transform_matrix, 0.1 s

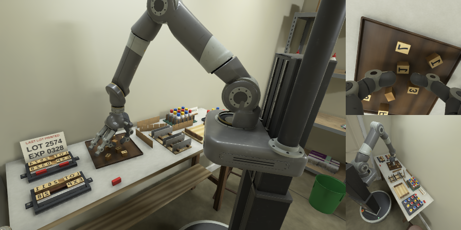R 573 -87 49, 3 5 -100, 53 84 6, 24, tips 0 -25 157, 30 124 157, 0 22 160, -30 125 157. Base. Camera 186 667 571, 15 -91 -39, -98 -18 6
matrix: -0.846 0.532 0.032 0.573 0.533 0.845 0.046 -0.087 -0.003 0.056 -0.998 0.049; gripper: 0.024; thumb: 0.000 -0.025 0.157; index: 0.030 0.124 0.157; middle: 0.000 0.022 0.160; ring: -0.030 0.125 0.157
base: 0.000 0.000 0.000

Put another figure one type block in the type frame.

matrix: -0.845 0.534 0.031 0.573 0.535 0.843 0.045 -0.087 -0.002 0.055 -0.998 0.044; middle: 0.000 0.023 0.160
